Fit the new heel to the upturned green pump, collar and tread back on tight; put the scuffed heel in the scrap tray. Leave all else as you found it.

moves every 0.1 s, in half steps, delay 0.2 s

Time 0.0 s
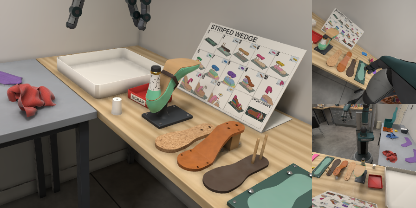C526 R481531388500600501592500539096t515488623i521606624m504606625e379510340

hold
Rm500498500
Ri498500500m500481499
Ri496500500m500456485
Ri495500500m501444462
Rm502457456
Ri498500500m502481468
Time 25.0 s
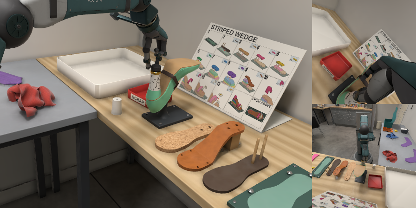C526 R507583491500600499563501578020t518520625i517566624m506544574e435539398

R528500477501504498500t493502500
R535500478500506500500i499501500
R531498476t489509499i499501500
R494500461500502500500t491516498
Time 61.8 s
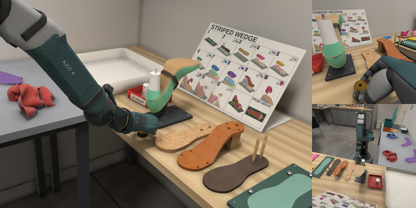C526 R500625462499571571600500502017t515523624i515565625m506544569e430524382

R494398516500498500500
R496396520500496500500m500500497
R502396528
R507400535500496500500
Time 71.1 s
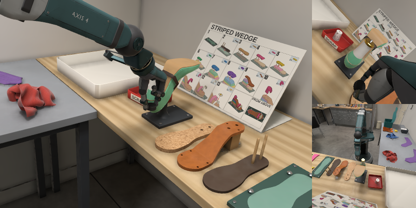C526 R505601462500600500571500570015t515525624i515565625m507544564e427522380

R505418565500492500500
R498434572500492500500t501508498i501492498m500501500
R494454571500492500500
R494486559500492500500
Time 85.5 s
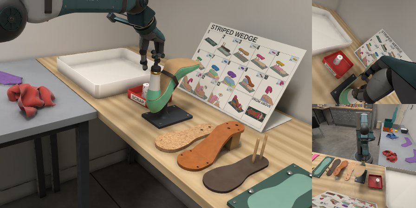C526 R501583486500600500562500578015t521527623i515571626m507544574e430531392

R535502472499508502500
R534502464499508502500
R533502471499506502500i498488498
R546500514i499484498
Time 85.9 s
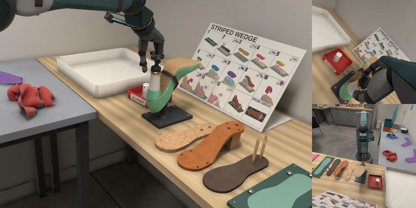C526 R504583481501600500565499576025t516523624i516582626m507544574e430528389

R555500555i500488498
R531506553i501499500
R492502528500496500500i500503501
R470496519501494498500
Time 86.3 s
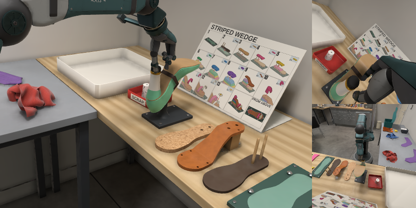C526 R512583484500600500567500574019t515522624i515568624m507544574e437537394

R472500526501494498500t508505500
R474498530t514506500i500501500
R469498524502496501500t519509501
R448498487t524513501
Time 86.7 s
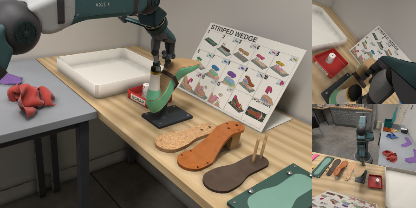C526 R510584488500600500564500577026t500516623i515571625m507544574e437539397

R438498452t528519501
R475498447500504500500t510509499
R517500465499506502500t498499500
R531504482499506502500t494495501
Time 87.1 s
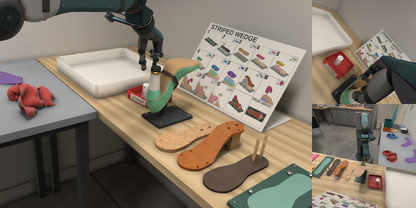C526 R500583486501600500562499578018t519524624i515571625m507544574e430530392

R535502472499508502500
R538502462500508500500i498502500
R544502461500508500500i496502500
R551502484499506502500t499500500i493501500
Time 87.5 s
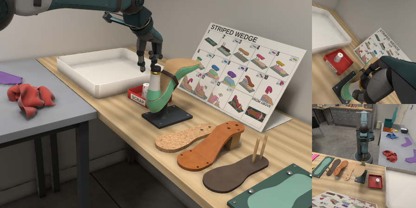C526 R501583483500600500564500577020t516523624i520571626m507544574e429528389

R554502508499504502500t499500500i491498500
R535504512500502500500i492492499
R494500519500498500500i498496499
R483498514i501499499
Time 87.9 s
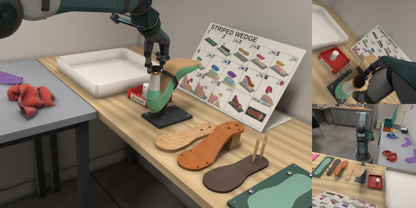C526 R508583482500600500566500575022t515522624i515575626m507544574e433532391

R494500508500498500500i501500500
R497500503
hold
R501500498t500505500i500495500
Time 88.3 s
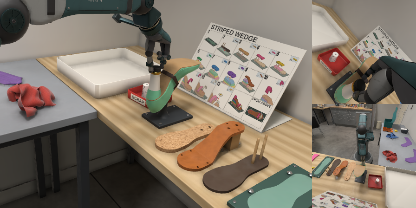C526 R507583485500600500564500576020t515522624i515572625m507544574e433533393

R503500497i500494500
R503500497t500505500i500494500
R503500497500502500500t500499500i500494500
Rt500502499i500497499
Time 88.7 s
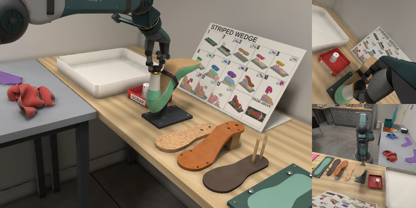C526 R506583485500600500564500577016t515525625i515568626m507544574e433533393

Rt500510497i501491497m500500498
R500500500500500500500t501518495i503484495m500500497
Rt501521494i503481494
R501500498502502501500m500500497
R501498498506512505500m500500497
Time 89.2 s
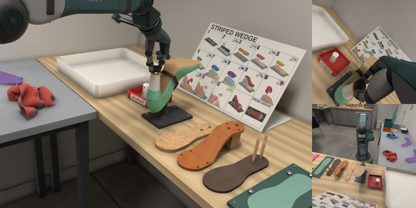C526 R507584485500600500565500576013t516526624i516565625m507544572e433533393

R503498497511522512500m500500497
R504500495514528515500m500500497
R504500495515528513500
R504500495516526512500t504520494m500500497
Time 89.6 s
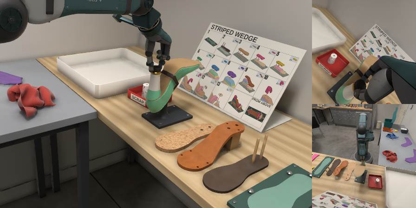C526 R507584485496600504571500571013t515527624i516565625m507544569e433533392

R504500495515524510500
Rt506519495m500500497
R504500495503506503500
Rt508519495m500501498
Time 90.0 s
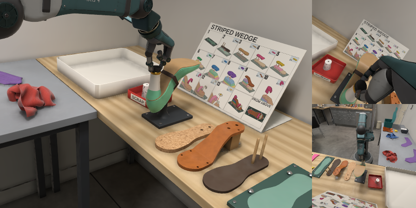C526 R506584485489598517583500556012t511527624i516564625m507544566e432531390

hold
R503500497t506514497i501487496
Rt502504499i500496499m500499500
R503502497t500499500i500501500m500499501
R503500497t500497500i500503500
Rt500495500i500506500
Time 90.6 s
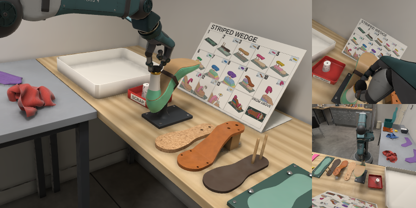C526 R507584485489598518584500554014t511526624i516565625m507544564e432530390

R501498498t503481500i500519500m500500505
R501494498t504476500i500526499m500500506
R501480498502502501500t503482500i499519499m499499507
R500466497505506504500t502491500i499509500m499500505
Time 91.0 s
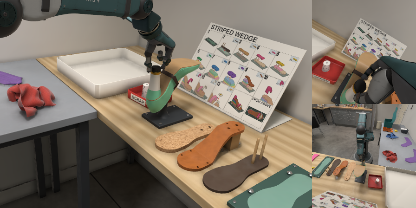C526 R507583484488598518584500554031t512515624i516578626m507544567e432530390

R492458488510516506500t501498500m500500504
R486460477516522509500
R478468468521526510500m500500501
R473480464522526508500
